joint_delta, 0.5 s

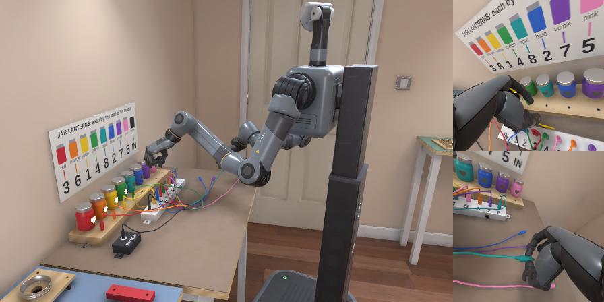R joints 16 12 -69 109 -15 -93 90, 404 80 77, -1 16 -99, 97 -24 -5, 0, tips 16 34 107, 25 55 109, 6 45 64, -14 42 57. L joints 8 24 -8 109 -7 -87 70, 571 353 155, 18 -9 -98, -59 -81 -3, 8, tips 24 -26 124, 25 -67 125, 6 -35 75, -12 -33 68. Torso joints 727. Base. Camera -283 1255 617, 48 -82 -31, -86 -50 1

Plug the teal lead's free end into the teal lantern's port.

R464521607540570638548500t502507497i499494497m500500500r500499500 L409477510635630597401499t500501500i500500500m500500500r500500500 B500500500
